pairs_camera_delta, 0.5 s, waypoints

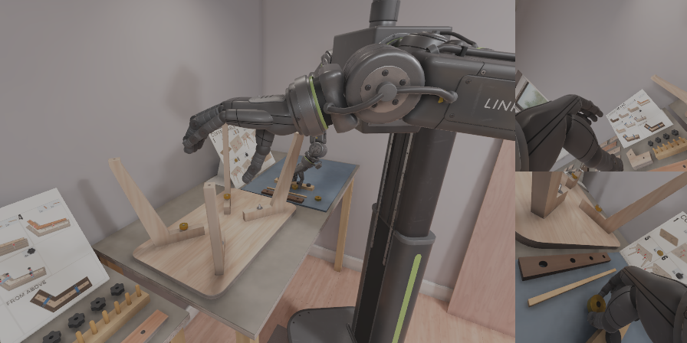R 176 70 1296, 1 92 40, -100 0 4, 13, tips 13 22 104, 13 57 105, 6 37 55, -8 33 49, -18 34 44. L -45 -17 363, -50 74 45, 83 55 1, 67, tips 12 1 105, 17 -79 106, 3 -79 105, -11 -79 102, -23 -80 90. Base. Camera 605, -1 -92 -39

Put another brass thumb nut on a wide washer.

R: position x=-69 y=-51 z=-50 rotation rx=-3.6 ry=-6.6 rz=+0.0 grip=-13 thumb thumb_x=+1 thumb_y=+12 thumb_z=-3 index index_x=+1 index_y=-10 index_z=-3 middle middle_x=+0 middle_y=+1 middle_z=-2 ring ring_x=+0 ring_y=+1 ring_z=-1 little little_x=+0 little_y=+0 little_z=+0 | L: position x=+0 y=+0 z=+0 grip=+1 thumb thumb_x=+0 thumb_y=+0 thumb_z=+0 index index_x=+0 index_y=+0 index_z=+0 ring ring_x=+0 ring_y=+0 ring_z=+0 little little_x=+0 little_y=+0 little_z=+0 | base forward=+0 left=+0 turn_left=+0.0
